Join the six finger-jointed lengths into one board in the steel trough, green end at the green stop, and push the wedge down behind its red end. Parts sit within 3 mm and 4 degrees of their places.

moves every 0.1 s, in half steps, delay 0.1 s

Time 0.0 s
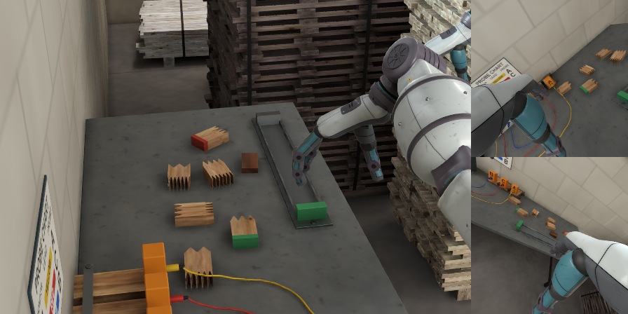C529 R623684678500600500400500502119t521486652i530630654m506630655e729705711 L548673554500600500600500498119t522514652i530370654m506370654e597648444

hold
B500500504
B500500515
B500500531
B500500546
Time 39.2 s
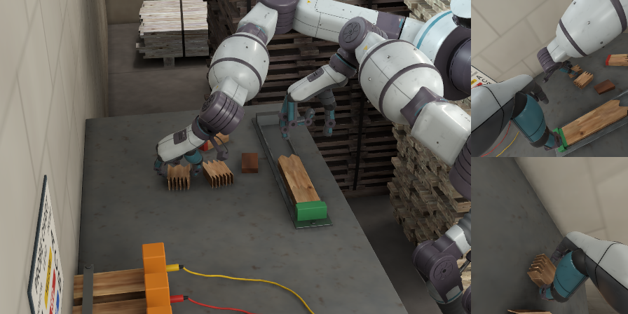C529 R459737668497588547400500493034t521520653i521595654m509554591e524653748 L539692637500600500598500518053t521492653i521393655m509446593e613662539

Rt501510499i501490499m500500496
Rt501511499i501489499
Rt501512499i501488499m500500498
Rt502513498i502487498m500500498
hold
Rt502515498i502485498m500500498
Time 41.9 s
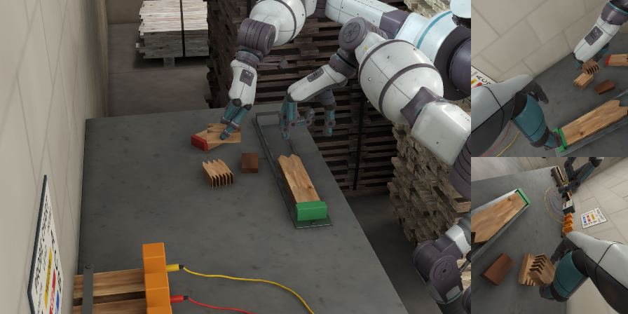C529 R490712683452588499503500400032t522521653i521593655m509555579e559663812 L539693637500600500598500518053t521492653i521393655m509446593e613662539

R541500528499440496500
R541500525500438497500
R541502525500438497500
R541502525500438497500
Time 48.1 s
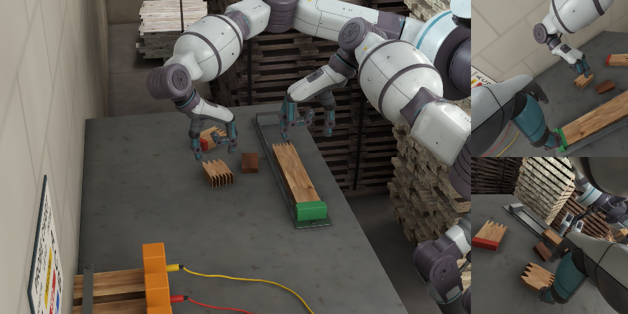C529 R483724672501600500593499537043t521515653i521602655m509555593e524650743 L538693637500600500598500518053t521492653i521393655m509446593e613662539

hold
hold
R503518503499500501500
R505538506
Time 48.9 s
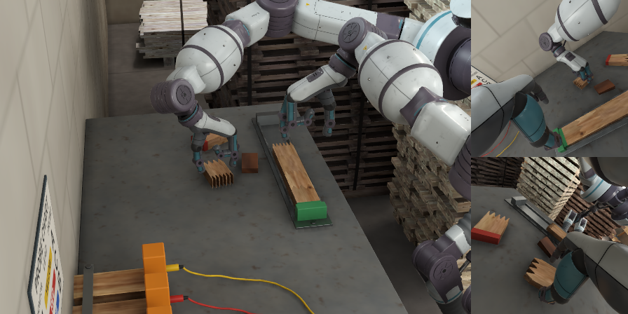C529 R484734673500600500593500538043t521515653i521602655m509555593e523653744 L538693637500600500598500518053t521492653i521393655m509446593e613662539

hold
hold
hold
R500500500
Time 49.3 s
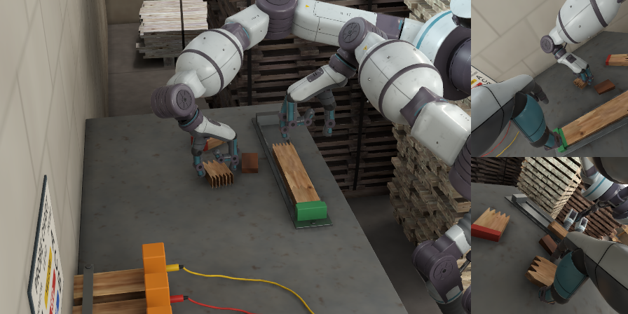C529 R484737673500600500593500538043t521515653i521602655m509555593e523655744 L538693637500600500598500518053t521492653i521393655m509446593e613662539

hold
Rt500504500i500497500
Rt500507500i500493500
R500500503t500510500i500490500
Rt500501500i500499500
Rt500506499i501494499m500500499
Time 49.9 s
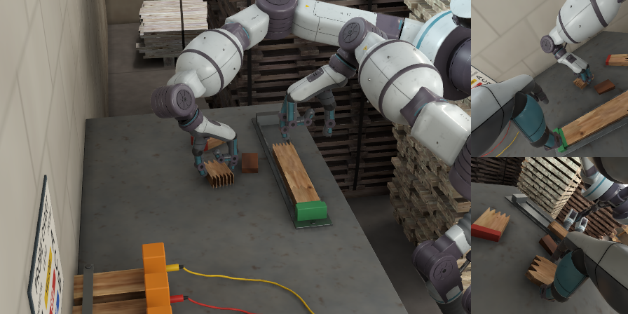C529 R484737673500600500593500538034t521521653i521596655m509555593e523655744 L538693637500600500598500518053t521492653i521393655m509446593e613662539

Rt501515498i502485498m500499496
Rt502523496i503477496
Rm500500496
Rt502524496i503476496m500500496
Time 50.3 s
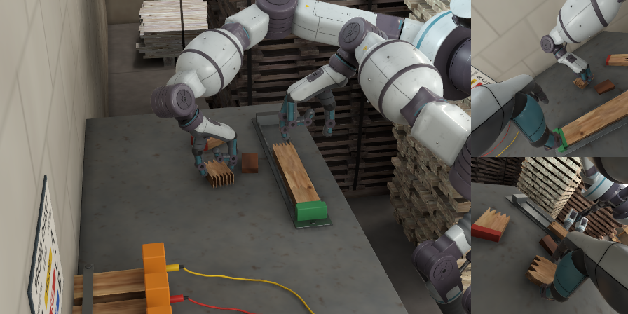C529 R484737673500600500593500538032t521522653i522594654m509554589e523655744 L538693637500600500598500518053t521492653i521393655m509446593e613662539

Rm500500496
Rm500500496
R500496500m500500496
R500472500
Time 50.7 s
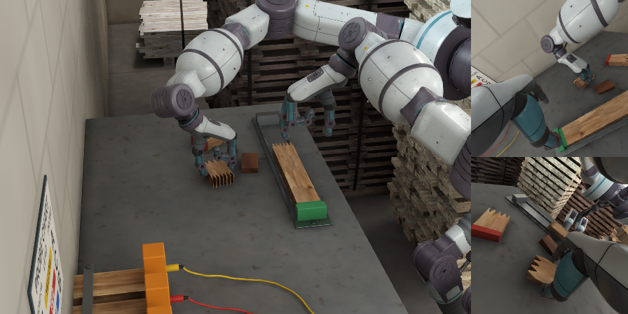C529 R484737673500600500593500538031t521522653i521594655m509554584e523655744 L538693637500600500598500518053t521492653i521393655m509446593e613662539

R504442502500502500500i503476495m500500496
R513414512500504500500
R527404527500506500500
R544412549500508500500m500502499
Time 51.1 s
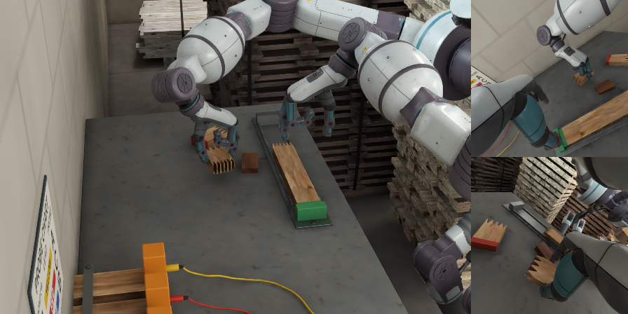C529 R485727674500600500593500536031t521522653i521594655m509554580e525650747 L538693637500600500598500518053t521492653i521393655m509446593e613662539

R560432567500510500500
R573458582500510500500
R580476587500512497500e543510617
R583490590500512497500
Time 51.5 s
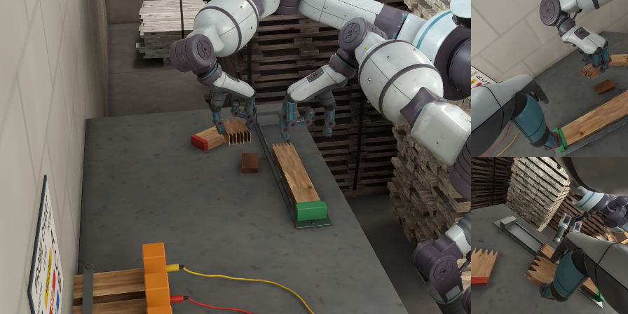C529 R498712688498600500595502530032t521522653i521594655m509556579e532644765 L538693637500600500598500518053t521492653i521393655m509446593e613662539

R583500590500512497500
R581508588500510497500
R580518587502510496500
R572532581502510496500
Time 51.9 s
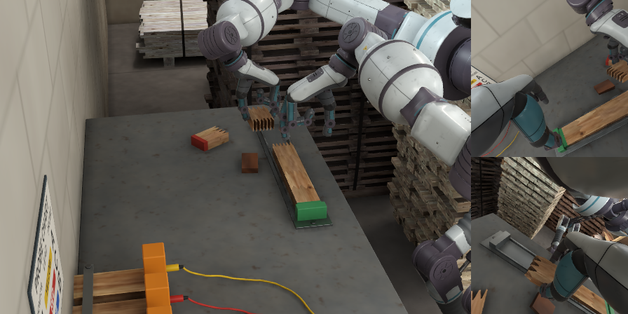C529 R512712704498600499597502523032t521522653i521594655m509556579e542649788 L538693637500600500598500518053t521492653i521393655m509446593e613662539

R560546567500508497500
R540556545500506497500
R523554523
R508534506
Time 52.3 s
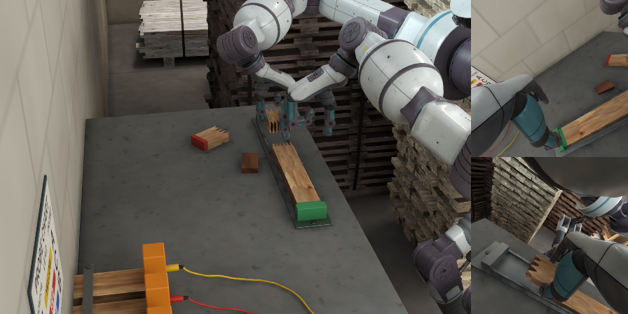C529 R525721718499600499598502517032t521522653i521594655m509556579e552657804 L539692637500600500598500518053t521492653i521393655m509446593e613662539

R501514501
hold
hold
hold
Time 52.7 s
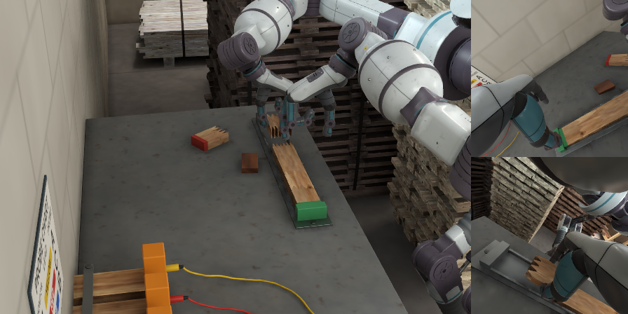C529 R526724719499600500599501517032t521522653i521594655m509556579e553659805 L538693637500600500598500518053t521492653i521393655m509446593e613662539

R500514500
R500528503501498499500
R500540503
R500538503e496514498
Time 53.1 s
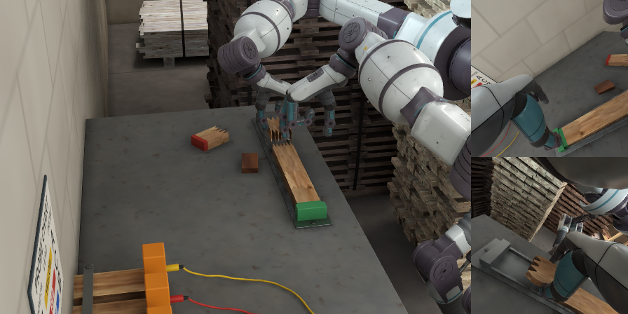C529 R526727719500600500598500518032t521522653i521594655m509556579e552659805 L539693637500600500598500518053t521492653i521393655m509446593e613662539

R500534500
R501528499
R502518496
R503512492
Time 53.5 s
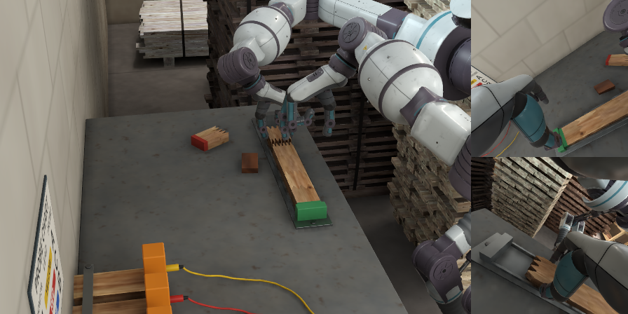C529 R526735719500600501598500518033t522522653i521594655m509556579e551661804 L538693637500600500598500518053t521492653i521393655m509446593e613662539

R504504483
R505502479
R504502480
R502502485
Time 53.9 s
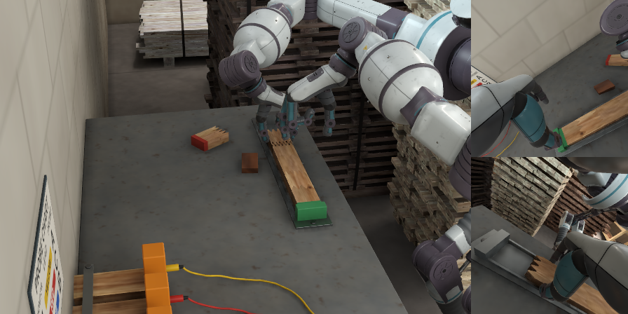C529 R526736716499600501598500518033t522522653i521594655m509556579e550661802 L538693637500600500598500518053t521492653i521393655m509446593e613662539

R503502489
R503502492
R502502496
hold
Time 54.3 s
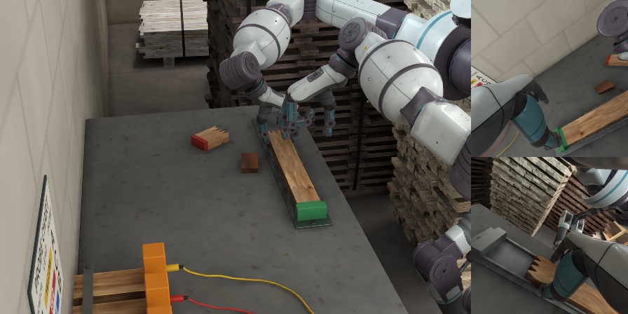C529 R527736714499600501598500518033t522522653i521594655m509556579e549660800 L538693637500600500598500518053t521492653i521393655m509446593e613662539

hold
Rt501513498i502488498
R501504499t500501500i500499500
Rt500499500i500501500
hold
Rt499500500i500501500
R500498500t500499500i500501500
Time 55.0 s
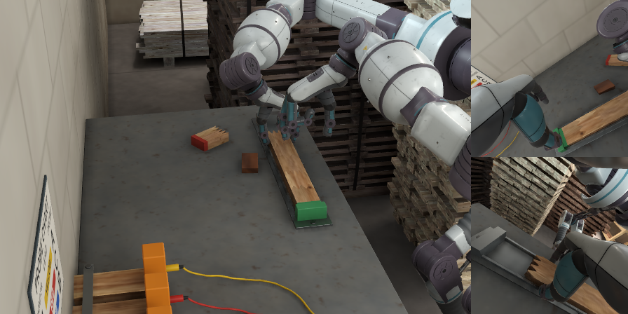C529 R527736713500600501598500518036t522519653i521595655m509556579e548660800 L538693637500600500598500518053t521492653i521393655m509446593e613662539

R500480500t500496500i500505500m500500501
R500460500t500492500i500508500m500499506
R500446500t500490500i500510500m500500507
R500444500i500508500m500500507
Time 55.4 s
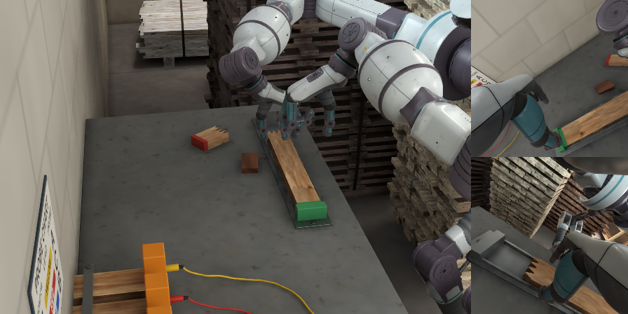C529 R527731713500600500598500518044t522513653i521602655m509555582e549659800 L538693637500600500598500518053t521492653i521393655m509446593e613662539

R500448500i500504500m500500507
R500458500m500499506
R500476500t499500500m500499505
hold
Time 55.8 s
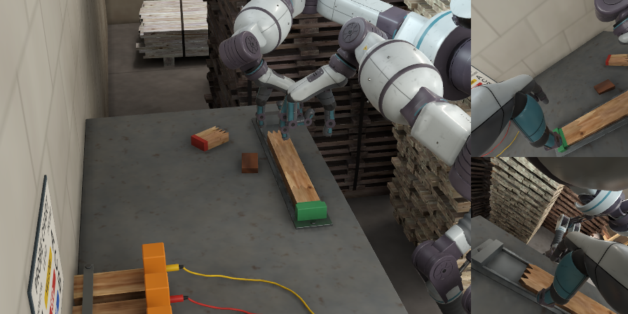C529 R527721713500600500598500518053t522508653i521607655m509555591e550656801 L538693637500600500598500518053t521492653i521393655m509446593e613662539

hold
hold
R500498500 L500496500
R500488500e501484499 L500488500e494512505
R500476500e503462497 L501476501e491516508
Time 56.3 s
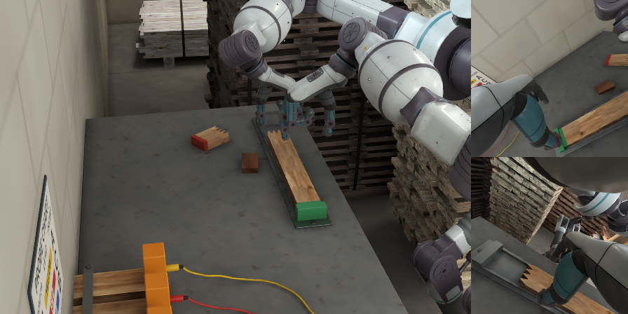C529 R527721713500600501598500518052t521508653i521607655m509554593e550656801 L538692637500600500598500518053t521492653i521393655m509446593e613662539

R499464499e506440495 L501464501e491510511
R500454500e507434496 L500454500499500501500e492500512
R500446500500500503500e509430495 L500446500e492492515
R500444500e507430496 L500444500e494484514
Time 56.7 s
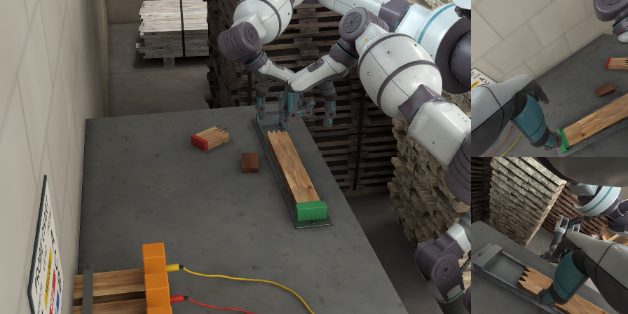C529 R527714713500600501598500518052t521508653i521607655m509554593e551646800 L539686637500600500598500518053t521492653i521393655m509446593e612664541

R500448500500500500500e506434495 L501448501e497478511
R500452500e506440495 L500454500e498476510
R500460500e504450496 L500462500e500478508
R500460500e503452497 L499462499e500478508
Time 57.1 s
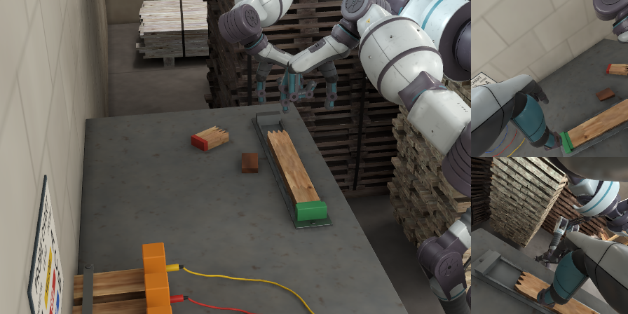C529 R527703713499600500598501518052t521508653i521607655m509554593e552632799 L539674637499600500598501518053t521492653i521393655m509446593e611660544

R500456500e504446496 L500454500e500474508
R500456500e504446496 L500454500e500472508
R500460500e504450496 L500460500e501474507
R500460500e503452497 L500462500e501474507
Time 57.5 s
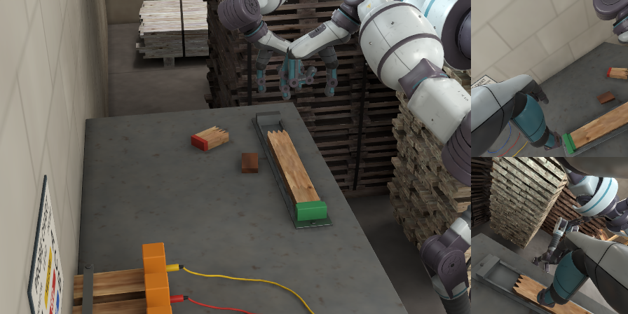C529 R527695713499600500598501518052t521508653i521607655m509554593e553622799 L539666637500600500598501518053t521492653i521393655m509446593e611655545

R500458500e504448496 L500458500e501472507
R500458500e504448496 L500458500e501472507
R500458500e504450496 L500458500e500474508
R500460500e504452496 L500460500e501474510
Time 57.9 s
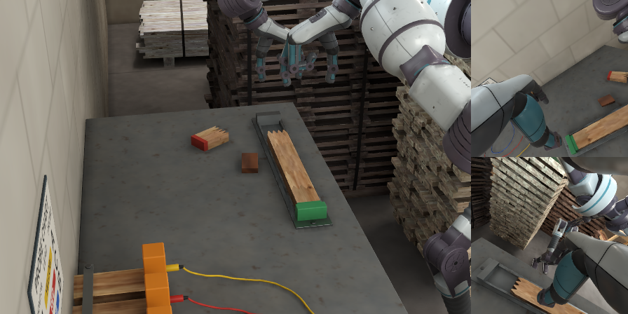C529 R527686713499600500598501518052t521508653i521607655m509554593e554612798 L539658637500600500598501518053t521492653i521393655m509446593e611649547

R499460499e504450496 L499460501e502474509
R499456499e504446496 L499458501e501472510
R500458500e504446496 L500458500e502476511
R501458501e506444495 L501460499e505478512
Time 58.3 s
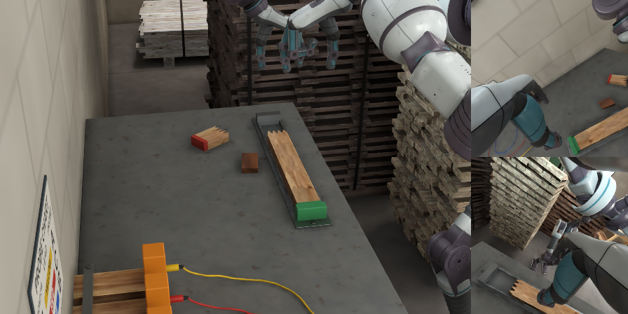C529 R527679713499600500598501518052t521508653i521607655m509554593e555602797 L539650637500600500598501518053t521492653i521393655m509446593e611644549

R501466501e505444493 L500466500e506480510
R500476500e502452493 L500478500e505490512
Re499472493 Le501508513
R499500499 L497502500
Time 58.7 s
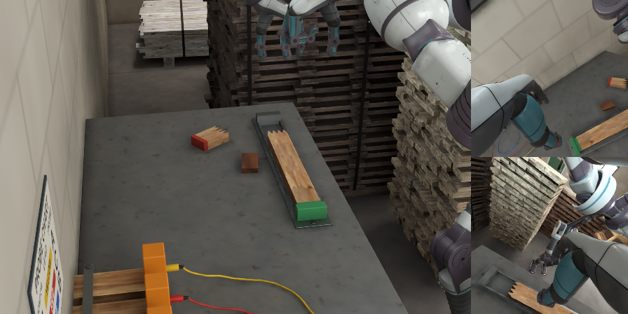C529 R527671713499600500598501518052t521508653i521607655m509554593e556591795 L539642637500600500598501518053t521492653i521393655m509446593e612640551

hold
R499498501500500500500 L497496500500500500500
hold
hold
